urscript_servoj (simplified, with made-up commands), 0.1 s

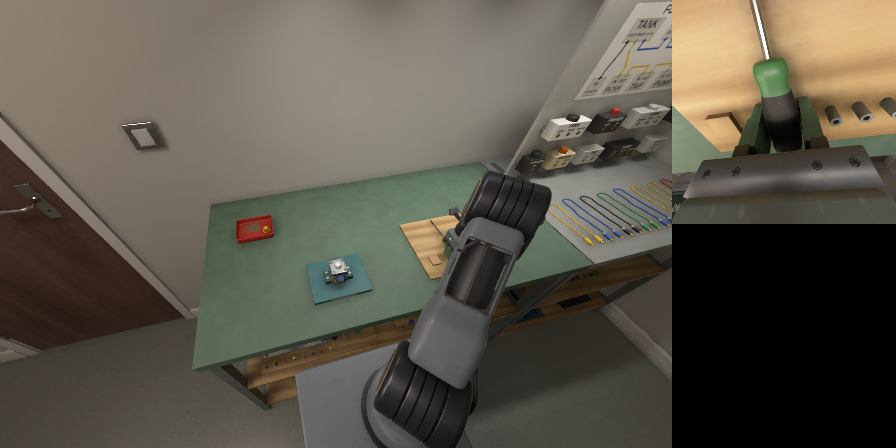R joints 47 48 90 1 42 -46, 410 -371 23, 1 0 -100, -2 -100 -1, 34. Torso joints 567. Base. Head -15 47. Camera 17 146 714, 66 -18 -73, -26 -97 0
servoj([0.8186, 0.8323, 1.5698, 0.0181, 0.7347, -0.8092])
rq_move(163)
set_torso([0.567])
set_base([0.000, 0.000, 0.0000])
set_head([-0.2625, 0.8211])

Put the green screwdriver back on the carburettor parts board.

servoj([0.8121, 0.8363, 1.5649, -0.0054, 0.7431, -0.7854])
rq_move(137)
